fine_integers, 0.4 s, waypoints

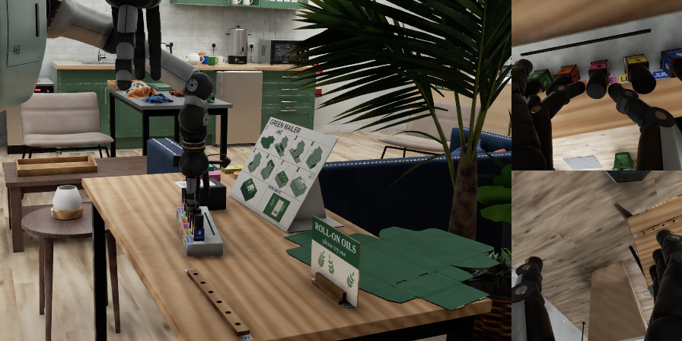R 365 -303 499, 0 0 -100, 0 100 0, 126, tips 0 -75 145, 23 74 147, 0 74 147, -23 74 147. L 417 462 100, 1 11 -99, -12 -99 -11, 26, tips 0 23 145, 23 -77 145, 0 -21 147, -23 -77 145. Base. Camera 487 -1164 566, 5 97 -22, 100 -5 3
36545,-30278,49874,-7,-31397,21,12610,0,-7535,14507,2303,7367,14672,0,7366,14673,-2303,7366,14673,41693,46172,10047,-30237,1837,-76,2628,0,2275,14499,2303,-7737,14483,0,-2123,14660,-2303,-7743,14500,0,0,0

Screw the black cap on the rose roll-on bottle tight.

36529,-30327,49866,-7,-31393,26,12610,0,-7529,14510,2303,7360,14675,0,7360,14675,-2303,7360,14675,41826,46233,10009,-28910,-9243,451,3008,0,2439,14497,2303,-9364,13587,0,-2330,14669,-2303,-9371,13604,3,12,1
